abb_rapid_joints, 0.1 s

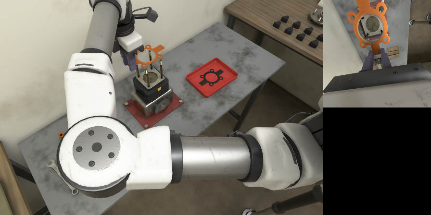R joints -62 100 83 102 80 94 49, 732 84 1001, 1 0 -100, -100 1 -1, 21. Torso joints 646. Base. Camera 305 288 1458, 45 -32 -84, -63 -77 -4
MoveAbsJ [-61.7,99.6,83.4,102.2,79.7,94.2,48.9], vmax, fine, tool0;
g_MoveTo 20.8;
Set_torso [645.8];
Set_base [0.0,0.0,0.0];

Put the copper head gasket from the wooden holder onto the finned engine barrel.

MoveAbsJ [-60.9,98.7,84.3,102.2,80.4,93.2,48.4], vmax, fine, tool0;
g_MoveTo 0.0;
Set_base [-0.1,0.2,0.0];
